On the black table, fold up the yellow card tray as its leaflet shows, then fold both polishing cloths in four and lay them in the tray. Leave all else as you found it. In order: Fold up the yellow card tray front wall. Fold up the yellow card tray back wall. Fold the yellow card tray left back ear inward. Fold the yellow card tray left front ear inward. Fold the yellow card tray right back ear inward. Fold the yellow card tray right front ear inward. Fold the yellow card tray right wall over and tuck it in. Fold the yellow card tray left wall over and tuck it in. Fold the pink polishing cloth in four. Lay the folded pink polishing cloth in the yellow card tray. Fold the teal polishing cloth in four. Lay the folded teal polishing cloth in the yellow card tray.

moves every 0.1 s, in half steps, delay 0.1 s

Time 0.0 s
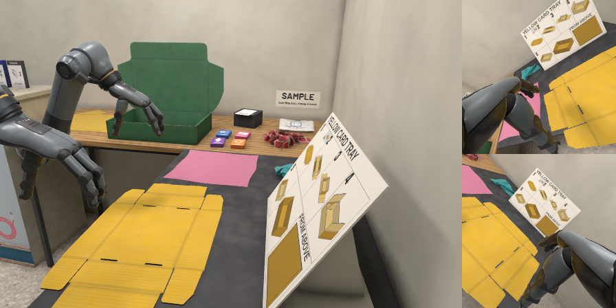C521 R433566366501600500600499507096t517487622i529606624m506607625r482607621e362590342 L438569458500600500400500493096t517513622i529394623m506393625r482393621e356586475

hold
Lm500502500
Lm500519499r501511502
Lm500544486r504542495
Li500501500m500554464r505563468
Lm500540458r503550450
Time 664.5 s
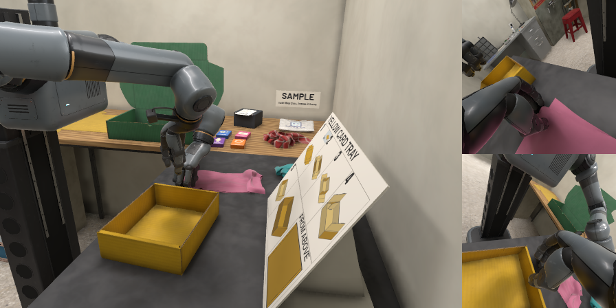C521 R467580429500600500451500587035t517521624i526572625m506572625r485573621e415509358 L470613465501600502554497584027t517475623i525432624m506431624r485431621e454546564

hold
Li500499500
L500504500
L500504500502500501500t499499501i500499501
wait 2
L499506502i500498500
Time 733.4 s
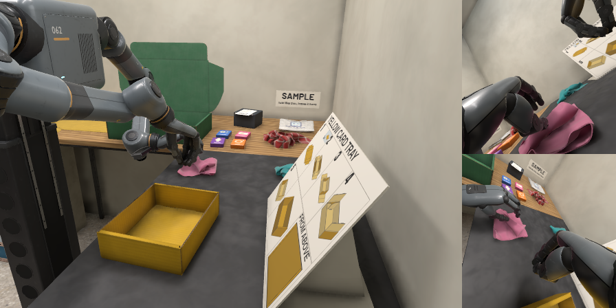C521 R467587458500600500577500564000t517542622i524553625m506550624r487551621e415520360 L471603506579561498439579501025t516474623i525432625m506433625r486433621e407551585

L489502500501500509500
L483502500500500513500
L483502500500500513500e499490508
L483502500500500513500
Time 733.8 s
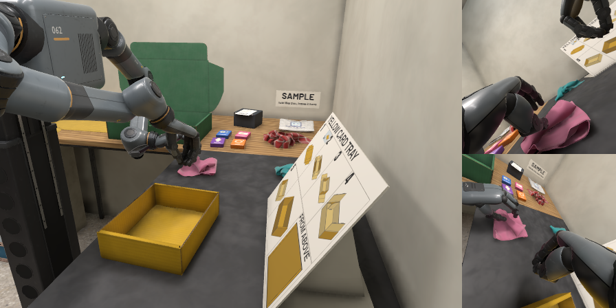C521 R467587458500600500577500564000t517542622i524553625m506550624r487551621e415520360 L468604506574567498433574502025t516474623i525432625m506433625r486433621e406549586

L485500499500500513500
L487502501500500513500
L487502500500500511500
L489502500502500511500
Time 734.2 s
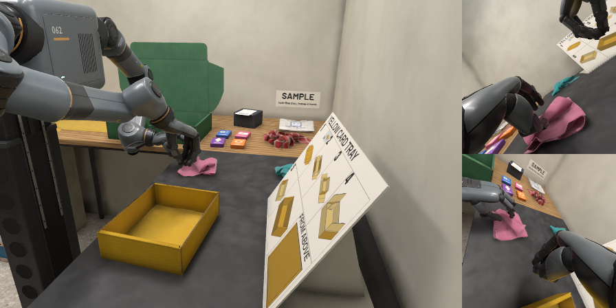C521 R467587458500600500577500564000t517542622i524553625m506550624r487551621e415520360 L465605507568574498426568501025t516474623i525432625m506433625r486433621e405548588

L489502500501500513500
L489502500500500513500
L489502500500500513500
L494502500
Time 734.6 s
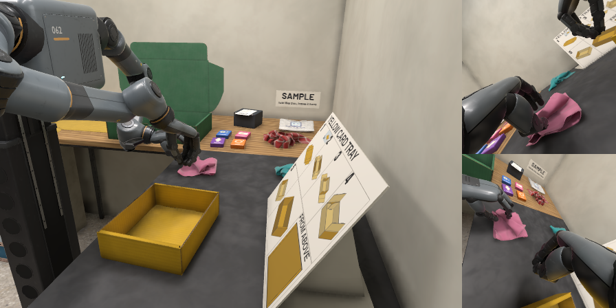C521 R467587458500600500577500564000t517542622i524553625m506550624r487551621e415520360 L462605507560580498420560502025t516474623i525432625m506433625r486433621e404546589

L498502499500500504500
hold
hold
L497496501t500501500m500499500r500499500
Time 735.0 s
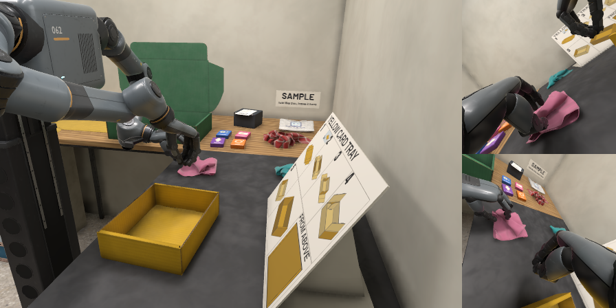C521 R467587458500600500577500564000t517542622i524553625m506550624r487551621e415520360 L462606506559581499419559502025t516474623i525432625m506433625r486433621e404546589

L496486500499498508500t500506500i501494500m500493500r499493500
L491476501500496517500t500512500i501488500m500488500r499490500
L491470501500496522500t500516500i501484500m500486500r499486500
L494470500500496523500t500518500i502483500m500484500r499484500
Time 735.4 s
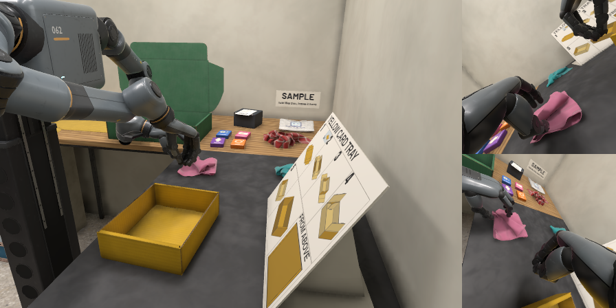C521 R467587458500600500577500564000t517542622i524553625m506550624r487551621e415520360 L460601507550587500413550500047t516485623i526421625m506421625r485422621e404543591

L498472499500496523500t500518500i502483500m500483500r498482500e511484506
L501476498500494523500m500487500r499487500e514490503
L506480500500494523500e515492501
L509482499498494523500
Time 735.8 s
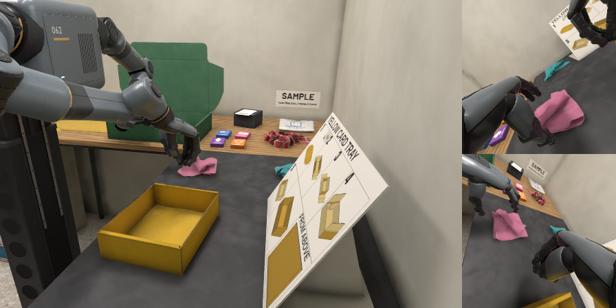C521 R467587458500600500577500564000t517542622i524553625m506550624r487551621e415520360 L460597507534594501406534496082t516502623i528404625m506404625r483404621e406540592

L513482499498494523500
L519482501498494523500
L523484500498494523500
L526486499500494523500e514508492
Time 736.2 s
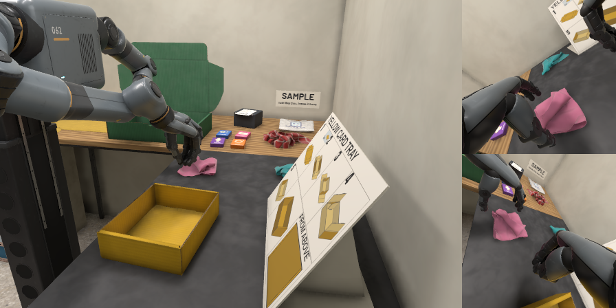C521 R467587458500600500577500564000t517542622i524553625m506550624r487551621e415520360 L463593507517599500402517491083t516503623i528404625m506403625r483404621e410539592

L529488498500494523500e508518490
L528490500498494523500e515512489
L528492500498494523500
L528494500498494523500
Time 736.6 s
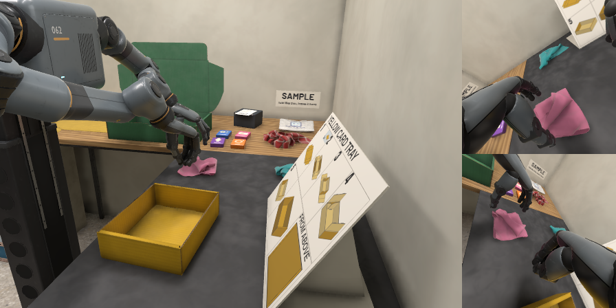C521 R467587458500600500577500564000t517542622i524553625m506550624r487551621e415520360 L469591507500600499401500487083t516503623i528404625m506403625r483404621e414541590

L526496499498496523500
L524500498496496522500
L524502498497494520500
L524504498497494520500
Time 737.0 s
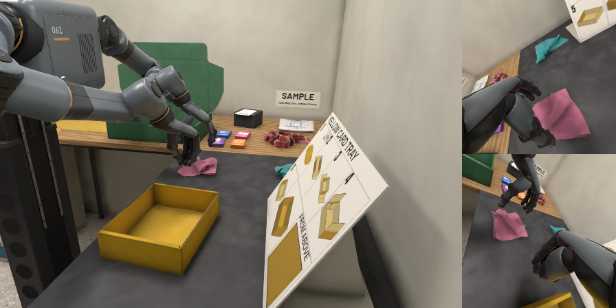C521 R467587458500600500577500564000t517542622i524553625m506550624r487551621e415520360 L474591506483599497403483483083t516503623i528404625m506403625r483404621e419542587

L525506497495496519500
L525506497496496518500
L525508497496496516500
L523510496498496516500
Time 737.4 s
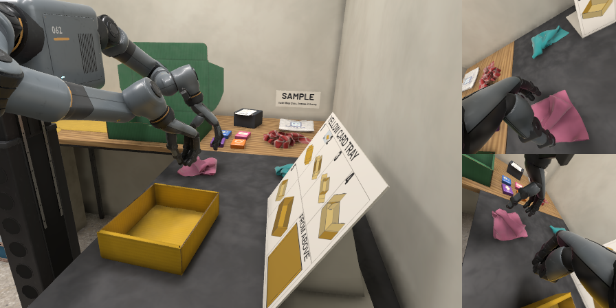C521 R467587458500600500577500564000t517542622i524553625m506550624r487551621e415520360 L478593505470595493407469481083t516503623i528404625m506403625r483404621e424544583

L522510498498496516500
L520512497496496516500
L520512497497498514500
L517510496498498512500
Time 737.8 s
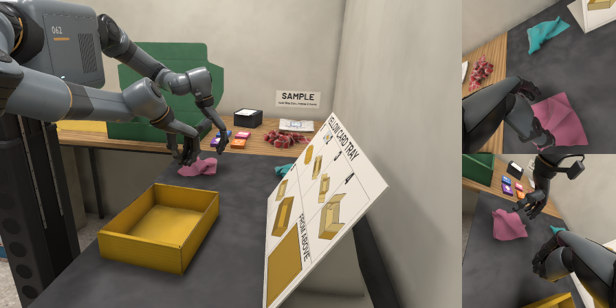C521 R467587458500600500577500564000t517542622i524553625m506550624r487551621e415520360 L483595504459591490412457479083t516503623i528404625m506403625r483404621e428545580

L510504497
hold
L499500502
hold
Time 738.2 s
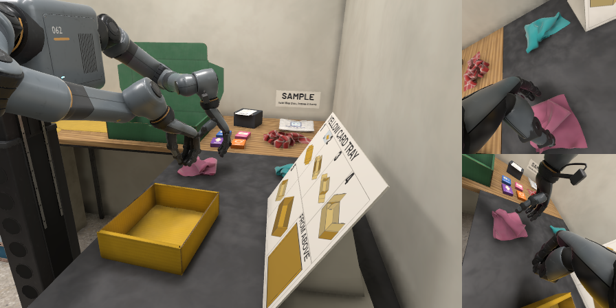C521 R467587458500600500577500564000t517542622i524553625m506550624r487551621e415520360 L484596504456589490413455479083t516503623i528404625m506403625r483404621e429545578

hold
hold
L500510496499496502500
L499518491499494502500
L499522491500492500500
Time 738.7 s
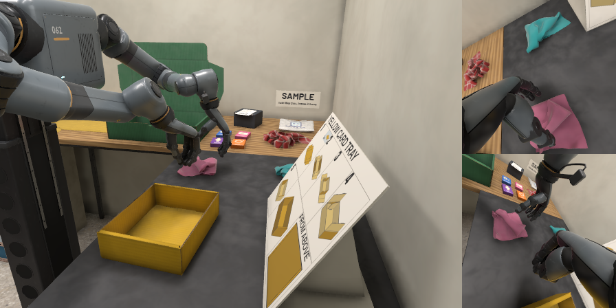C521 R467587458500600500577500564000t517542622i524553625m506550624r487551621e415520360 L484597504456589489414454478083t516503623i528404625m506403625r483404621e429547578

L501520492501492498500
L501522492500492500500
L501520492500492500500
L501518492498494499500
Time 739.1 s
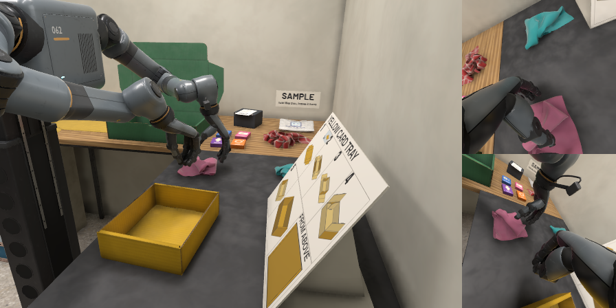C521 R467587458500600500577500564000t517542622i524553625m506550624r487551621e415520360 L484602502457589486415454473083t516503623i528404625m506403625r483404621e429549575

L498516493498496499500
L491510495500496500500
L487502495
L483500494
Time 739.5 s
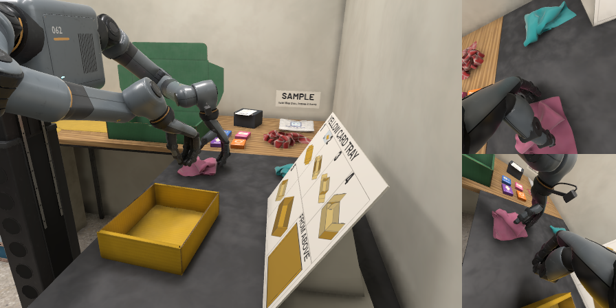C521 R467587458500600500577500564000t517542622i524553625m506550624r487551621e415520360 L483605500457589484416454470083t516503623i528404625m506403625r483404621e428550575

L483500494
L484500492e499498504
L484500492
L485500494
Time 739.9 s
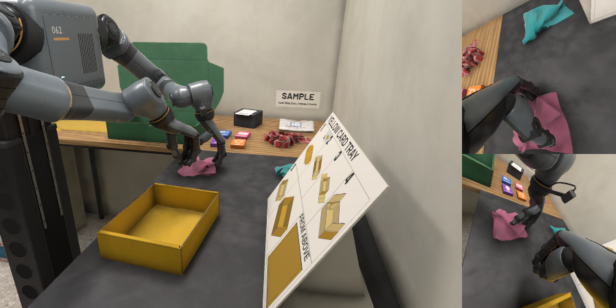C521 R467587458500600500577500564000t517542622i524553625m506550624r487551621e415520360 L479605499457589484416455470083t516503623i528404625m506403625r483404621e427551575

L484500496
L483500494
L483502494
L483502494
